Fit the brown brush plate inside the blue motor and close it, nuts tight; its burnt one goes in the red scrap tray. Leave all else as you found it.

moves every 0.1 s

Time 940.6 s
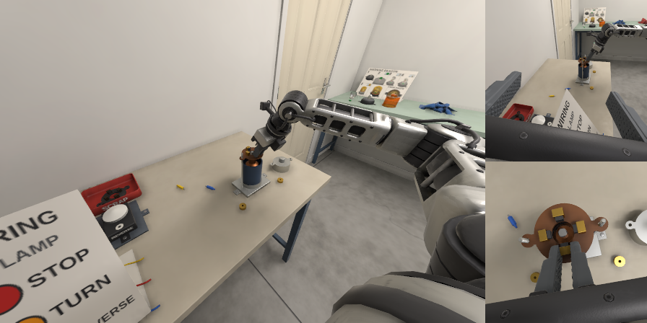C535 R513579370468587537576500565013e594541315 L398509256554518582577529443110e385565188 E471536

R500504500
R500508500
R500511500
R501511500
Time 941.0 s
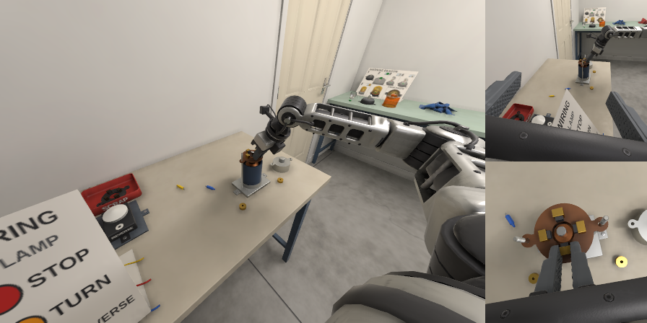C535 R513582370468587537576500565013e594541315 L398509256554518582577529443110e385565188 E471536

R501510500
R500510500
R500508500
R500506500
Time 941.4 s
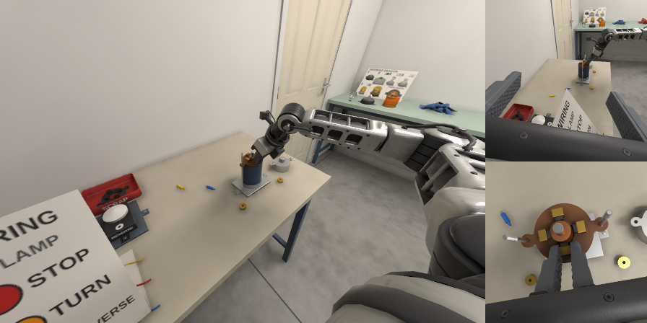C535 R513586370468587537576500565013e595543315 L398509256554518582577529443110e385565188 E471536

hold
hold
hold
R500501500500500500515
hold
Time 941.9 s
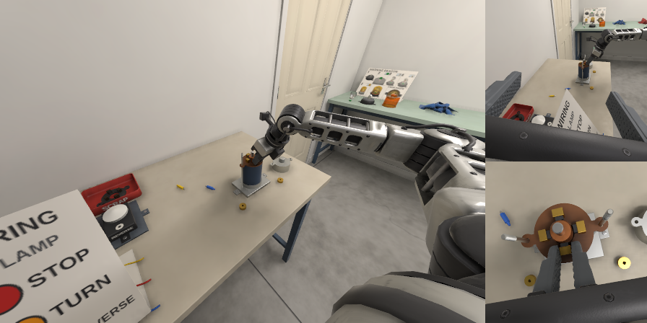C535 R513587370467587538576500565029e595543315 L398509256554518582577529443110e385565188 E471536

hold
hold
R501494498
R503483496
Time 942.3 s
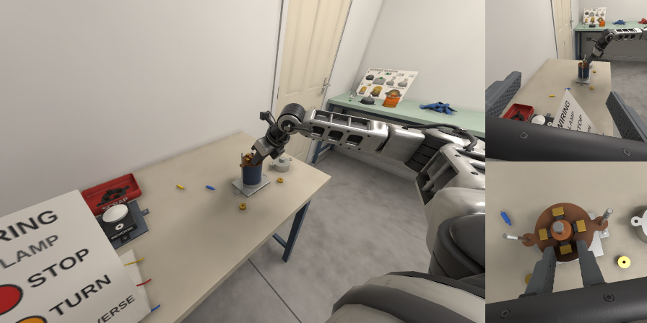C535 R514585369468587538576500565028e595543314 L398509256554518582577529443110e385565188 E471536

R506471494
R511462492500501500500
R518466501500502500512
R527481521500505500500
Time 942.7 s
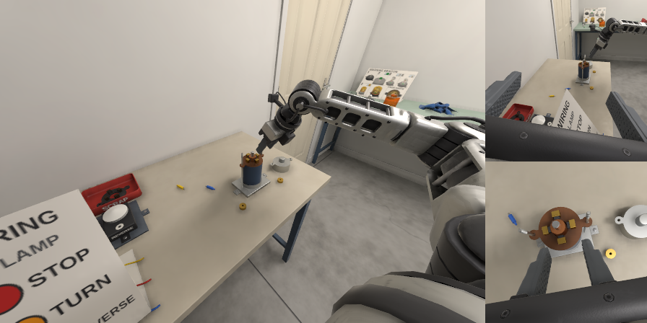C535 R520571369468587539577500563040e598539312 L398509256554518582577529443110e385565188 E471536

R532497536500507500500
R532508542500508500500
R530516542501509500500
R528523539501509500500
